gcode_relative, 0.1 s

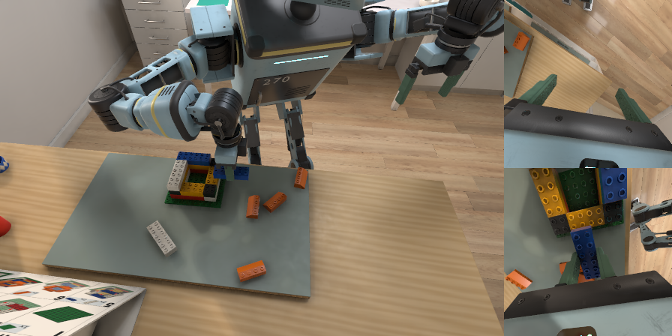R 421 -273 100, 0 1 -100, -95 32 0, 30. L 448 205 280, 0 0 -100, 0 100 0, 110. Base. Camera 889 -331 683, -61 15 -77, 24 97 0

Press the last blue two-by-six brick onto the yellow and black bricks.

T1 G91 G1 X2.0 Y-21.0 Z3.9 A0.0 B0.0 C0.0 S20.4
